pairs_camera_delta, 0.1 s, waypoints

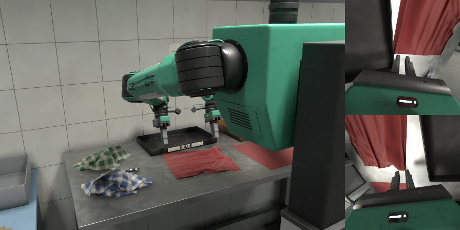R 215 103 1456, 14 99 -10, -26 14 96, 16. L -36 130 1389, 13 99 -10, 26 -13 -96, 15. Base. Camera 567, -3 -96 -27

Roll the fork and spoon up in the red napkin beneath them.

R: position x=-2 y=+1 z=-2 grip=+40 | L: position x=+4 y=+0 z=+0 rotation rx=+0.2 ry=+0.0 rz=+0.2 grip=+39
